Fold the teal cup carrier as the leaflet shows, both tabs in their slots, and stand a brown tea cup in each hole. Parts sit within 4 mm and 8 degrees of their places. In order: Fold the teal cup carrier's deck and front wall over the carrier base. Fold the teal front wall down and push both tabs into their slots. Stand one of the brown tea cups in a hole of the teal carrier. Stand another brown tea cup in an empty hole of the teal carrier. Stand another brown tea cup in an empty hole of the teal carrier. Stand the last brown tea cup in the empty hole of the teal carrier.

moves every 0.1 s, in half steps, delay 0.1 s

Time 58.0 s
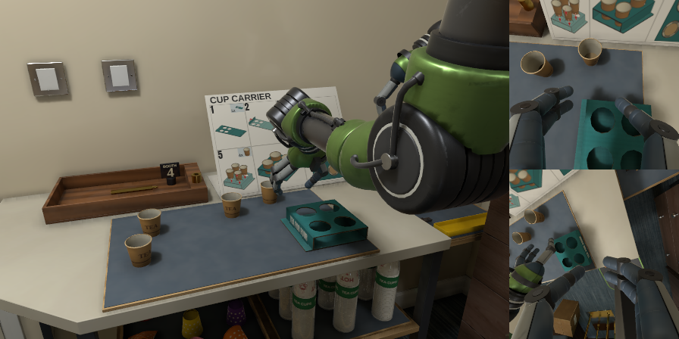C522 R574546443480598501598520501026t500478646i512521646m488521646e641526371 L519582446480586547595505531060t500539645i512462647m488462647e540525333

L443502605484508487500
L449516594488506492500
L466514563
L483508529
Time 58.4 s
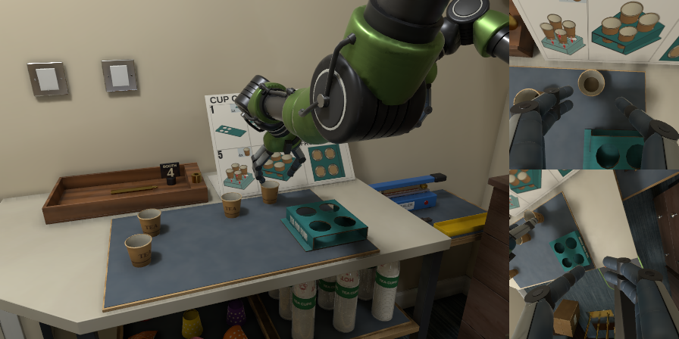C522 R574546443480598500598520501026t500478646i512521646m488521646e641526371 L509582464489592539597500525060t500539645i512462647m488462647e529515359

hold
hold
hold
hold
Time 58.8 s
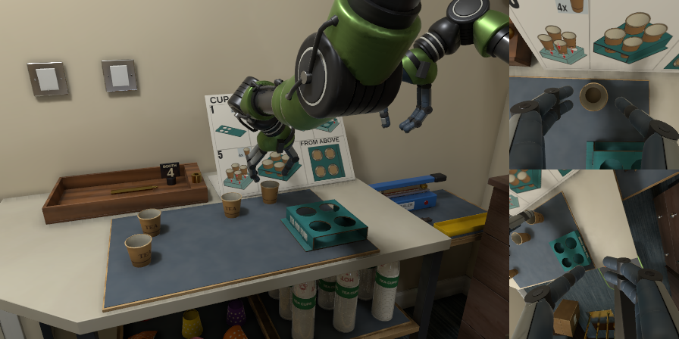C522 R574546443480598501598520501026t500478646i512521646m488521646e641526371 L507584468490592538597500525060t500539645i512462647m488462647e526511364

hold
L500520500t500499500i500501500m500501500
L500540502t500496500i500503500m500503500
L500548500t500497500
